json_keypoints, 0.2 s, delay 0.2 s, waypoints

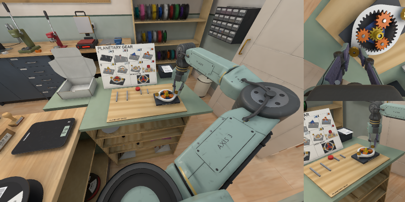R 694 -307 73, 0 0 -100, 70 72 0, 25. Camera 235 -20 491, 69 -18 -70, -25 -97 0
{"arm": {"points": [693.7, -307.5, 193.3, 678.1, -323.6, 73.3, 709.7, -291.3, 73.4]}}

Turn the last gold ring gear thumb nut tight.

{"arm": {"points": [693.9, -307.8, 193.5, 675.6, -302.9, 73.5, 712.8, -313.4, 73.6]}}
